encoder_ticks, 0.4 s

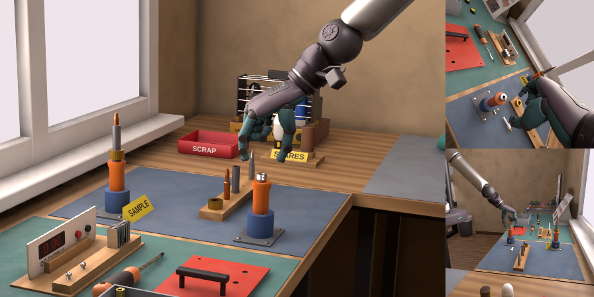R joints 14 32 35 112 18 6 -60, 525 188 141, 13 -5 -99, 62 78 4, 31, tips 15 16 125, 15 80 126, 6 44 74, -10 40 66, -22 39 59. Torso joints 643. Camera -308 1147 471, 68 -69 -25, -71 -70 2
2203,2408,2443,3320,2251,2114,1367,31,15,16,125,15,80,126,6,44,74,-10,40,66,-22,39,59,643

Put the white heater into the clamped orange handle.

1982,2397,2193,3323,2283,2021,1441,25,15,20,124,15,72,125,6,44,73,-10,40,65,-21,40,59,643
